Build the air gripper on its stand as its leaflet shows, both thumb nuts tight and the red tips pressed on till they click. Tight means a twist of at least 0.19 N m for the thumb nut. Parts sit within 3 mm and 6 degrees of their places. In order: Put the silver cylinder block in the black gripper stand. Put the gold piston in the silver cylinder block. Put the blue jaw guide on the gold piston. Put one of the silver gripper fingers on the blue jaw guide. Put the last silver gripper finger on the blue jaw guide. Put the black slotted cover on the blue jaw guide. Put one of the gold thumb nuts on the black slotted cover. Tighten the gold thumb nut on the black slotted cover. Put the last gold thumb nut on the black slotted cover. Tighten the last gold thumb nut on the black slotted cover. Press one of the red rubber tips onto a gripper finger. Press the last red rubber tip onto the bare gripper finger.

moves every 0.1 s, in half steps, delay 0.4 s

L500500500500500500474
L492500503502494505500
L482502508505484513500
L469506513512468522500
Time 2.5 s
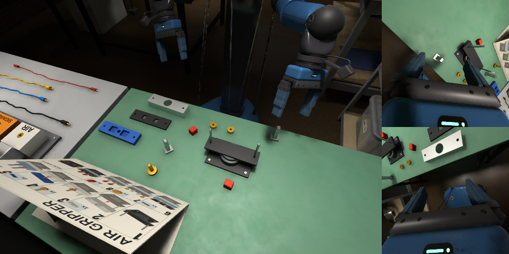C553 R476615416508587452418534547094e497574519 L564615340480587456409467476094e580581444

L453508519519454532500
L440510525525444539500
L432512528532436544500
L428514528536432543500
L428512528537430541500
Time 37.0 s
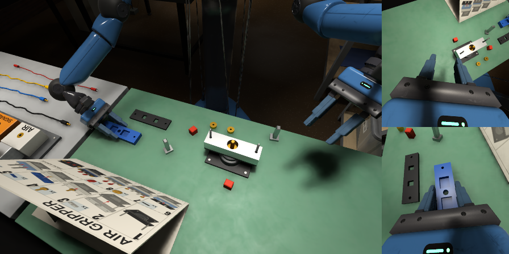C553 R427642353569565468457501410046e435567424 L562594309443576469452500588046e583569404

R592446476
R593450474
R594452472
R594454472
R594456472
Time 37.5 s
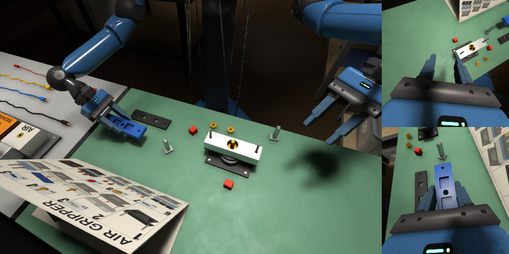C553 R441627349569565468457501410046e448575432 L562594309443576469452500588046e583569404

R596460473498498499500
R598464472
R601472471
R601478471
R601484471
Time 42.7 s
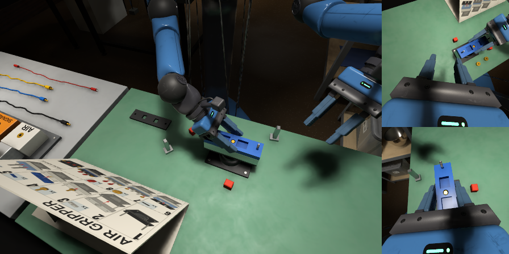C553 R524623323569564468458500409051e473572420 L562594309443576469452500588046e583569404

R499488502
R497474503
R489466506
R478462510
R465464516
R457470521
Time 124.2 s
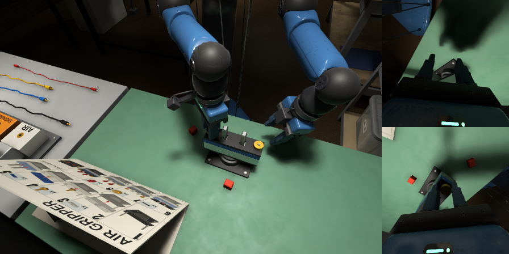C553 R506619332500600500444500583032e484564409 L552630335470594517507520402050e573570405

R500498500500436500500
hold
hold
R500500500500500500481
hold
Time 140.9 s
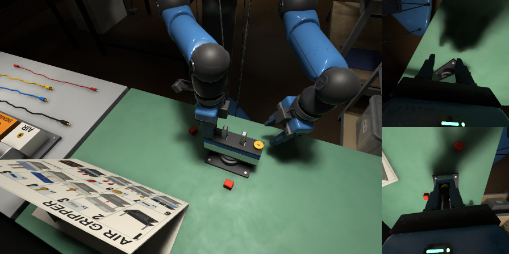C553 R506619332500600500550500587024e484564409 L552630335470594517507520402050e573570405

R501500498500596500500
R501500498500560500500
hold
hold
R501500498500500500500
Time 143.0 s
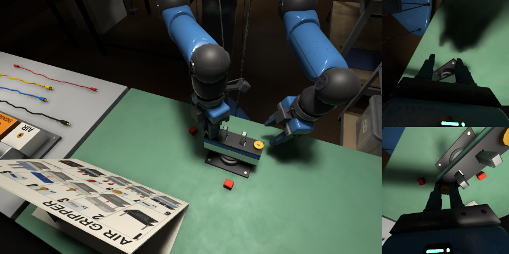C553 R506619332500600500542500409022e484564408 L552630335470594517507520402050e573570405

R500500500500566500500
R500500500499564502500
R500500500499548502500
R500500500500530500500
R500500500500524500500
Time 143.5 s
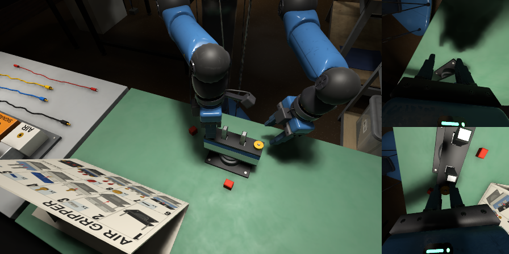C553 R506620332500600500485500401024e484564408 L552630335470594517507520402050e573570405

R500500500500522500500
R500500500500520500500
R500500500500524500500
R500500500500540500500
R500500500500550500500
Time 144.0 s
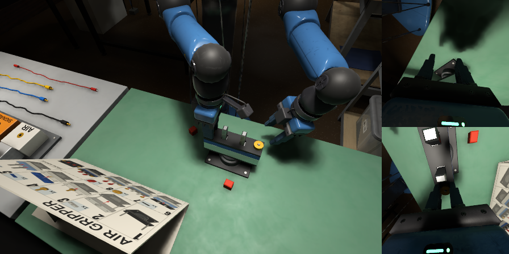C553 R506620332500600500455500411024e484564408 L552630335470594517507520402050e573570405

R500500500500534500500
hold
hold
R499500502500514500500
R499500502500526500500
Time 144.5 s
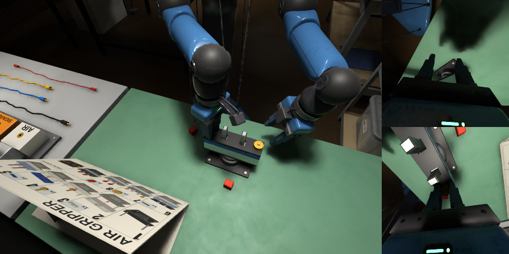C553 R506620332500600500430500429023e484564408 L552630335470594517507520402050e573570405

R499500502500530500500
R500500500500528500500
R500500500500518500500
hold
R500500500500504500500
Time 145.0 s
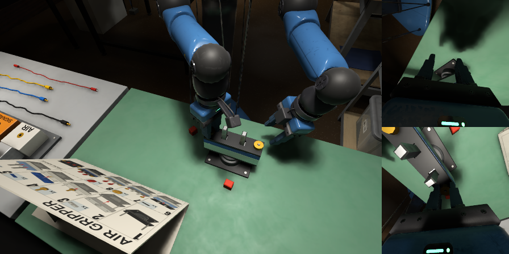C553 R506620332500600500420500440024e484564408 L552630335470594517507520402050e573570405

hold
hold
R500500500500502500514
R500500500500502500509
hold
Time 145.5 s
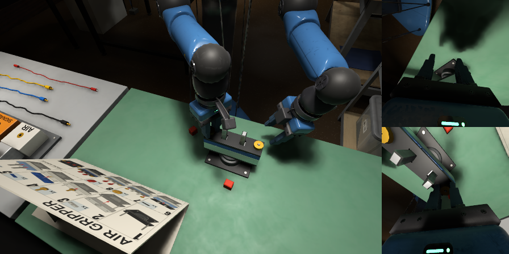C553 R506620332500600500416500446024e484564408 L552630335470594517507520402050e573570405

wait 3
R500496500
R500482500
R500468500
R500454500
R500446500
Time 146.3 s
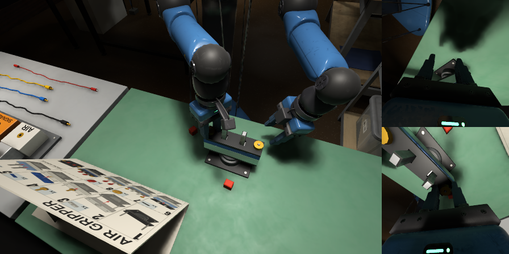C553 R506620332500600500415500447033e484564408 L552630335470594517507520402050e573570405

R500452500
R500464500
R500480500
hold
hold
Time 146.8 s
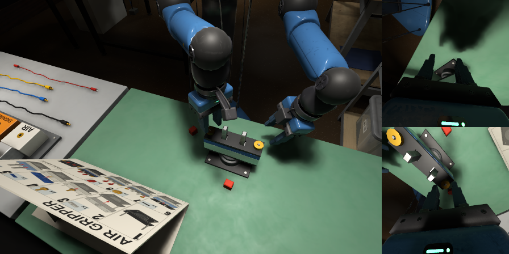C553 R506609332500600500415500447033e484563407 L552630335470594517507520402050e573570405

R494514510492498494521
R488526519482496486500
R480536526477496482500
R480540528474496478500
R479542530472494478500
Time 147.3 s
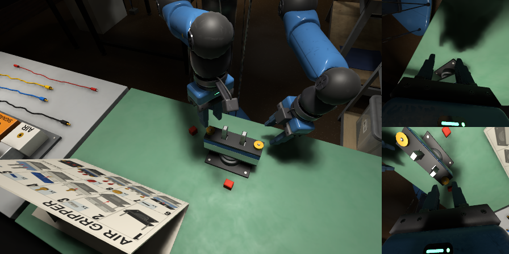C553 R506606332500600499415500447033e483564409 L552630335470594517507520402050e573570405

R479542530470494479500
R477542529470496479500
R479540530472496480500
R479538530472496480500
R477538529470496479500
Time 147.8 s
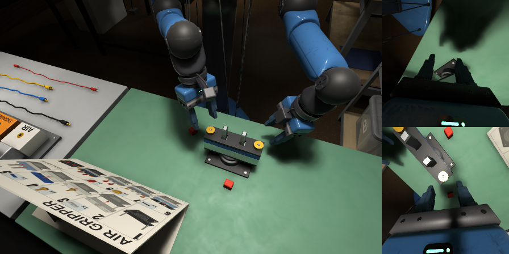C553 R501616339519595477418502442054e474577432 L552630335470594517507520402050e573570405

R479538530470496479500
R479538530472496480500
R480532526475498483500
R485524520481498488500
R492514510490498494500
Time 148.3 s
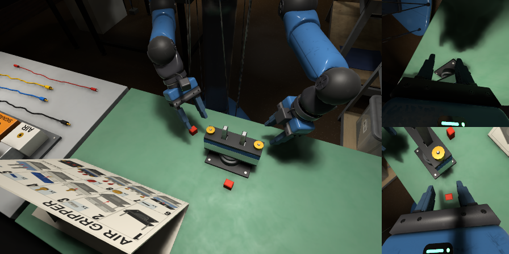C553 R495627347538580453421502439054e469582456 L552630335470594517507520402050e573570405

R497506503496500498500
R500500500
hold
R503500499500500500492
R508508492
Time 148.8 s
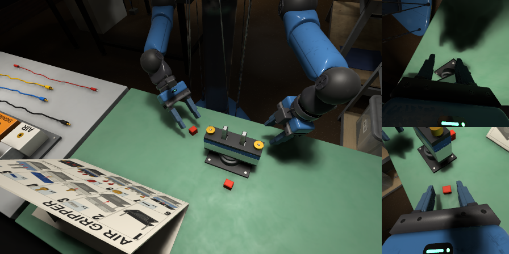C553 R491634352548566442423500437054e469582465 L552630335470594517507520402050e573570405

R512516486
R513524484
R512530488
R507530494
R500524500
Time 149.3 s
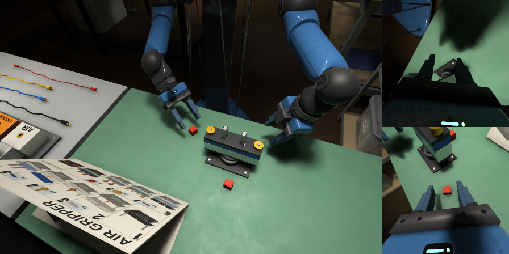C553 R492635351548566441422500437054e468582463 L552630335470594517507520402050e573570405

R499514502
hold
hold
R499500502500500500468
hold
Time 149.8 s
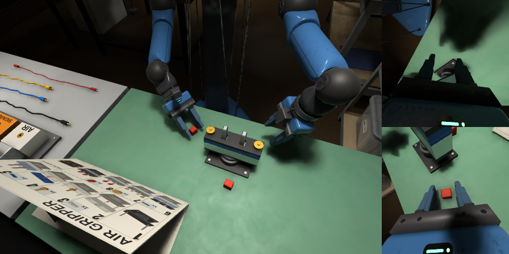C553 R494642349548566442423500437046e468582460 L552630335470594517507520402050e573570405

R500498500
R500498500
hold
hold
hold
hold
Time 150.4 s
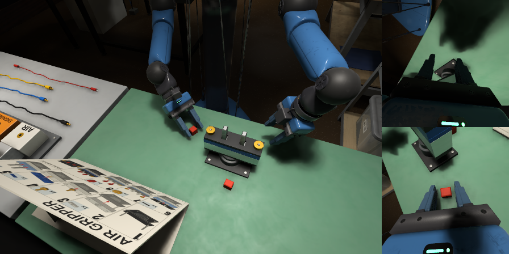C553 R494642349548566441422500437029e468582460 L552630335470594517507520402050e573570405

R500482500
R503462499500498500500
R509440493500492500500
R517426485500488500500
R528418475500482500500
R537416468500476500500
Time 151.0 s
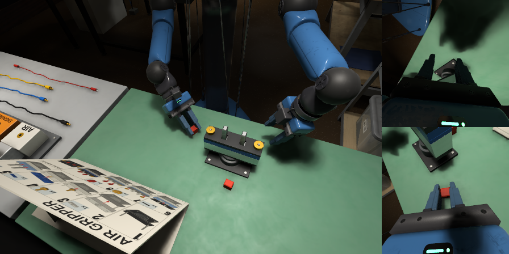C553 R494640349548566442423500437024e468582461 L552630335470594517507520402050e573570405

R541416463500474500500
R542420461501474498500
R546428458501474498500
R552436454500474500500
R556452450500476500500
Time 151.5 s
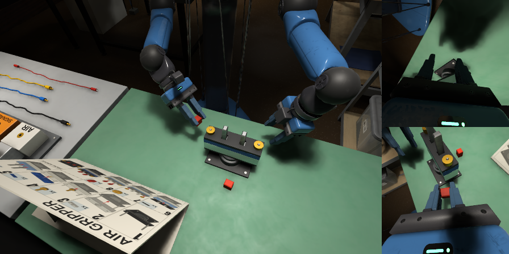C553 R501619343556566450434499425024e468581450 L552630335470594517507520402050e573570405

R551470450500480500500
R537492463500486500500
R520508482500490500500
R509508495
R500502500
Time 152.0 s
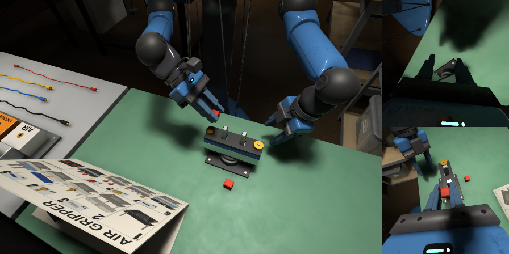C553 R515602330567566465453500412024e471576428 L552630335470594517507520402050e573570405

hold
hold
hold
R500504500
R497508501
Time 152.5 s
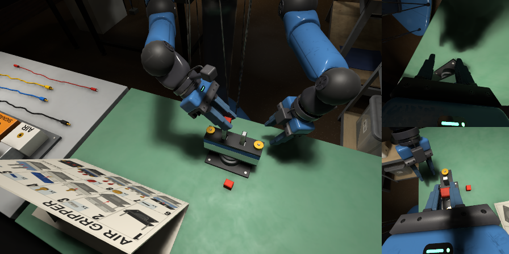C553 R519603326569566469459500409024e472574424 L552630335470594517507520402050e573570405

R497510501
R499510502498500499500
R500510500
R500510500
R500510500
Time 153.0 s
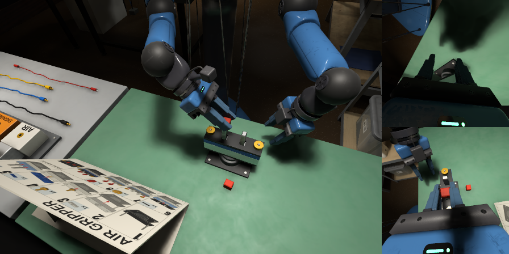C553 R518604326569566469458500409024e471574424 L552630335470594517507520402050e573570405

R500510500
R500510500
R499510502
R499510502
R499510502
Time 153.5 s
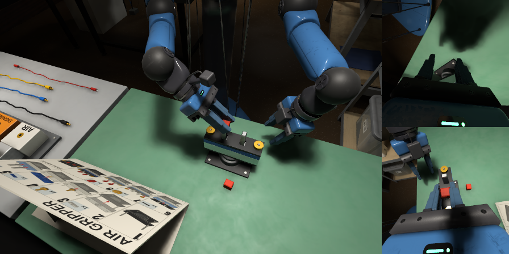C553 R518607326569565468458500409024e471574425 L552630335470594517507520402050e573570405

R500510500
R500512500
hold
hold
hold
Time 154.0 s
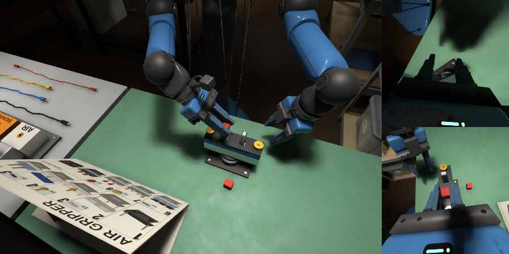C553 R518610326569565468458499409024e471574425 L552630335470594517507520402050e573570405

R499508502
R499504502502500501516
hold
hold
hold
R500502500
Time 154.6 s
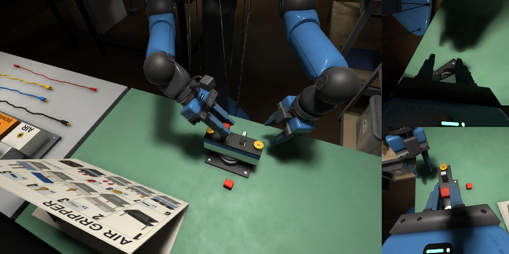C553 R518610326569565468458499409024e471574425 L552630335470594517507520402050e573570405

hold
R500494500
R497480503
R488464508
R470458516
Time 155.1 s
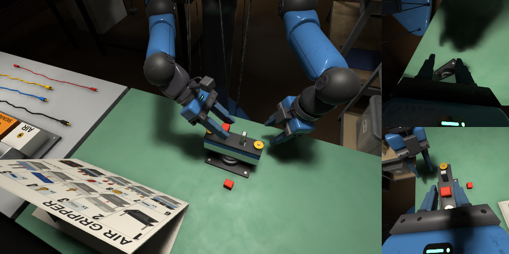C553 R518610326569565469458500409040e471574424 L552630335470594517507520402050e573570405

R452464521
R452474521
R464482518500500500500
R482490508
hold
